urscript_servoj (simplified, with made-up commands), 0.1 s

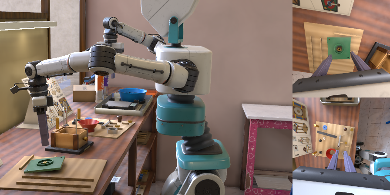R joints 124 73 -97 110 -72 110 -37, 370 -370 274, 0 0 -100, -97 24 0, 22. L joints 105 29 -117 68 -66 83 46, 549 220 115, -11 -1 -99, 22 -97 -1, 79. Torso joints 320. Base. Camera 170 1712 573, 1 -98 -19, -100 -1 3
right: servoj([2.1594, 1.2789, -1.6940, 1.9175, -1.2508, 1.9225, -0.6395])
right: rq_move(211)
left: servoj([1.8374, 0.4983, -2.0398, 1.1894, -1.1457, 1.4402, 0.8100])
left: rq_move(98)
set_torso([0.320])
set_base([0.000, 0.000, 0.0000])

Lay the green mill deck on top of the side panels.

left: servoj([1.7836, 0.5021, -2.0452, 1.1731, -1.1810, 1.4138, 0.6824])
